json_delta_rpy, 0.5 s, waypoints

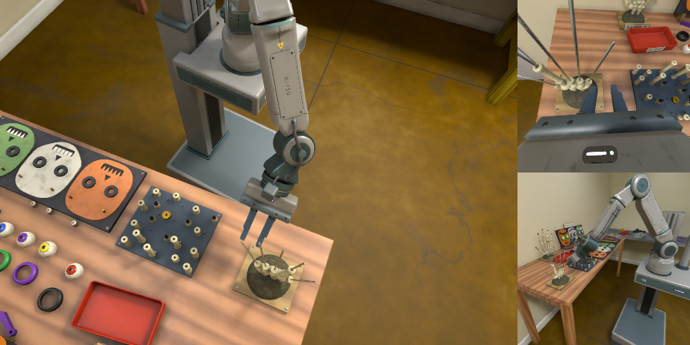R 364 -507 117, -1 -72 -70, -98 -12 13, 26. Base. Camera 474 -728 871, -20 43 -88, 88 48 3

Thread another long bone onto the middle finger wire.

{"arm": {"position": {"x": -163.2, "y": -47.0, "z": -20.9}, "rotation": {"roll": 1.3, "pitch": -6.9, "yaw": -0.1}}}
